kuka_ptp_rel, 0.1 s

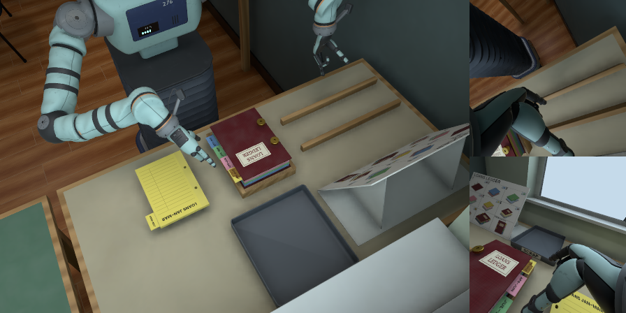R joints 61 46 -37 111 72 -84 98, 561 -65 933, 0 50 -87, 100 0 0, 60, tips 13 -11 103, 13 88 104, 5 36 63. L joints 33 74 -2 114 120 -122 -82, 492 398 956, 75 18 -63, 55 35 76, 60, tips 13 11 103, 13 -88 104, 5 -37 62. Torso joints 187. Base. Camera 1161 -244 1809, -52 23 -83, 47 88 -5

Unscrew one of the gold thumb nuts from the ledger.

R: PTP_REL {A1 0.00, A2 0.03, A3 0.01, A4 0.13, A5 0.00, A6 -0.08, A7 0.11}
R: GRIP(60.3)
L: PTP_REL {A1 6.30, A2 -4.31, A3 -5.84, A4 -4.55, A5 5.31, A6 -1.08, A7 8.02}
L: GRIP(60.3)
